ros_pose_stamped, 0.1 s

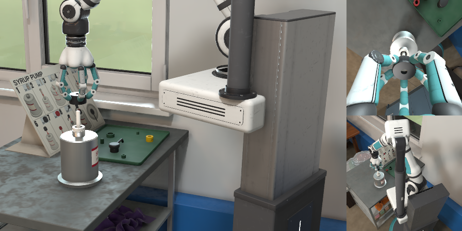R 506 195 280, 0 0 -100, -98 -19 0, 46, tips 0 -32 146, 30 -10 146, 18 25 146, -18 24 146, -30 -10 146. Base. Camera -700 1194 692, 61 -74 -29, -76 -64 2
pose: {position: {x: 0.5060, y: 0.1951, z: 0.2800}, orientation: {x: 0.771, y: -0.637, z: 0.001, w: 0.001}}
gripper: {position: 0.0459}
thumb: {thumb_x: 0.0000, thumb_y: -0.0320, thumb_z: 0.1460}
index: {index_x: 0.0298, index_y: -0.0097, index_z: 0.1458}
middle: {middle_x: 0.0177, middle_y: 0.0247, middle_z: 0.1460}
ring: {ring_x: -0.0184, ring_y: 0.0242, ring_z: 0.1459}
little: {little_x: -0.0295, little_y: -0.0104, little_z: 0.1461}
base: {forward: 0.0000, left: 0.0000, turn_left: 0.000}

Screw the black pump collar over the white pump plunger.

pose: {position: {x: 0.5045, y: 0.1991, z: 0.2775}, orientation: {x: 0.780, y: -0.626, z: 0.000, w: 0.001}}
gripper: {position: 0.0313}
thumb: {thumb_x: 0.0000, thumb_y: -0.0218, thumb_z: 0.1422}
index: {index_x: 0.0172, index_y: -0.0057, index_z: 0.1408}
middle: {middle_x: 0.0101, middle_y: 0.0131, middle_z: 0.1408}
ring: {ring_x: -0.0101, ring_y: 0.0131, ring_z: 0.1403}
little: {little_x: -0.0152, little_y: -0.0061, little_z: 0.1400}
base: {forward: 0.0001, left: 0.0000, turn_left: 0.000}
